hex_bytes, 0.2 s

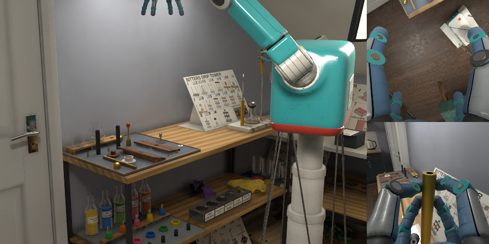R 408 260 2548, -95 -1 -31, -23 70 68, 19, tips 0 -16 122, 19 0 123, 0 17 123, -17 0 123. L -74 29 1735, 0 100 0, 38 0 92, 126, tips 0 73 123, 73 0 123, 0 -73 123, -73 0 123. Base. Camera 1493, 0 24 97, 100 0 0

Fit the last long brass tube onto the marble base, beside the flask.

7FB7EE806800800800F7580080080080E8008018008037F4800800800800800800800800800000800800800800800800800800800800800800800800800
